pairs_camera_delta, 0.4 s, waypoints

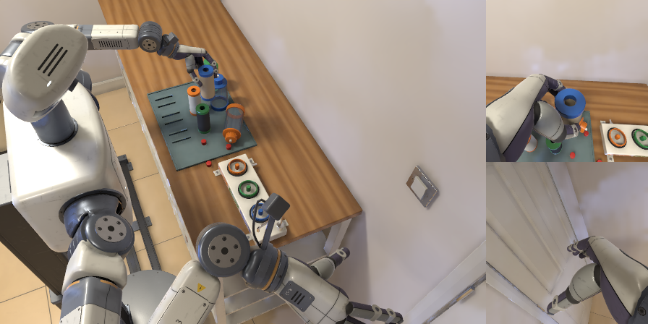R 180 180 616, 81 2 58, 43 66 -62, 96, tips 15 -12 123, 21 106 124, 4 106 125, -13 107 122, -28 104 102. L -120 -277 1400, 41 83 39, -73 55 -41, 44, tips 15 -16 124, 24 -74 125, 6 -75 125, -10 -42 56, -22 -42 51. Base. Camera 1269, 1 -59 -81

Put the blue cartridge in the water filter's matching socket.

R: position x=+0 y=+0 z=+0 | L: position x=+66 y=+139 z=-34 rotation rx=-0.1 ry=-0.2 rz=-0.4 grip=-15 thumb thumb_x=+1 thumb_y=-14 thumb_z=-3 index index_x=-1 index_y=+7 index_z=-1 middle middle_x=+0 middle_y=+8 middle_z=-2 ring ring_x=+0 ring_y=+1 ring_z=+0 little little_x=+1 little_y=+1 little_z=+0
